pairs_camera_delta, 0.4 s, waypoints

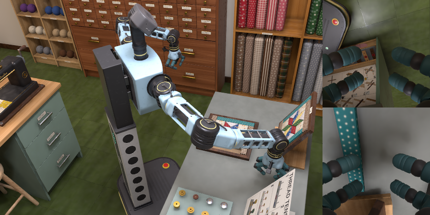R 475 292 1449, 8 75 65, -88 -25 40, 33, tips 19 -24 109, 19 25 109, -19 25 109, -19 -25 109. L 91 -249 2089, 10 76 64, 63 -55 55, 30, tips 19 23 109, 19 -23 109, -19 -23 109, -19 23 109. Base. Camera 1250, -10 -76 -64

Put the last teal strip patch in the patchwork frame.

R: position x=+29 y=+22 z=-18 rotation rx=-0.8 ry=+0.9 rz=-0.1 grip=+1 thumb thumb_x=+0 thumb_y=-1 thumb_z=+0 index index_x=+0 index_y=+0 index_z=+0 middle middle_x=+0 middle_y=+0 middle_z=+0 ring ring_x=+0 ring_y=+0 ring_z=+0 | L: position x=+0 y=+0 z=+0 grip=-1 thumb thumb_x=+0 thumb_y=+0 thumb_z=+0 index index_x=+0 index_y=+0 index_z=+0 middle middle_x=+0 middle_y=+0 middle_z=+0 ring ring_x=+0 ring_y=-1 ring_z=+0 | base forward=+0 left=+0 turn_left=+0.0
